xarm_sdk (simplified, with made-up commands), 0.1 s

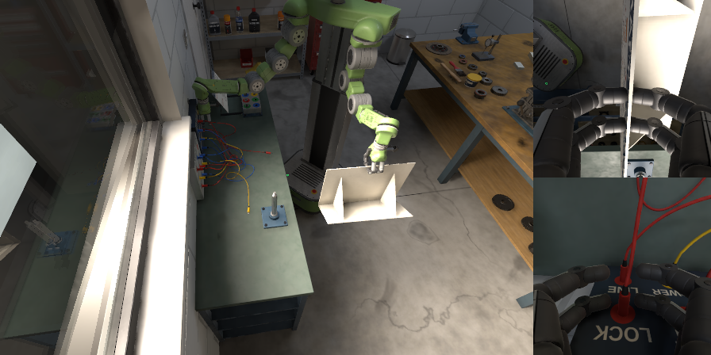R 567 -454 111, 3 -4 -100, 60 80 -1, 25, tips 18 -19 130, 18 22 131, -18 20 131, -18 -20 131. L 365 492 212, 0 1 -100, 70 72 1, 0, tips 18 13 129, 18 -2 128, -18 -2 129, -18 13 129. Base. Camera 1354 697 1250, -48 -41 -78, -65 76 -1
right.set_servo_cartesian([567.3, -453.7, 111.0, -179.1, 3.0, 143.3])
right.set_gripper_position(168)
right.move_thumb(18.1, -19.2, 130.2)
right.move_index(18.4, 21.8, 131.4)
right.move_middle(-18.4, 20.4, 130.6)
right.move_ring(-18.4, -20.4, 130.6)
left.set_servo_cartesian([365.3, 491.9, 211.7, 179.6, -0.1, 135.7])
left.set_gripper_position(0)
left.move_thumb(18.4, 12.6, 129.2)
left.move_index(18.4, -1.7, 128.4)
left.move_middle(-18.4, -1.8, 128.6)
left.move_ring(-18.4, 12.8, 129.4)
base.move(0.0, 0.0, 0.0)

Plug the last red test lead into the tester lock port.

right.set_servo_cartesian([567.4, -454.0, 111.1, -179.2, 3.1, 143.3])
right.set_gripper_position(157)
right.move_thumb(18.1, -18.7, 130.1)
right.move_index(18.4, 19.8, 131.0)
right.move_middle(-18.4, 19.7, 130.4)
right.move_ring(-18.4, -20.1, 130.6)
left.set_servo_cartesian([365.3, 491.9, 212.7, 179.4, -0.1, 135.7])
left.move_thumb(18.4, 1.7, 122.2)
left.move_index(18.4, 14.4, 114.6)
left.move_middle(-18.4, 14.2, 115.5)
left.move_ring(-18.4, -5.1, 116.5)
base.move(0.1, 0.0, 0.0)
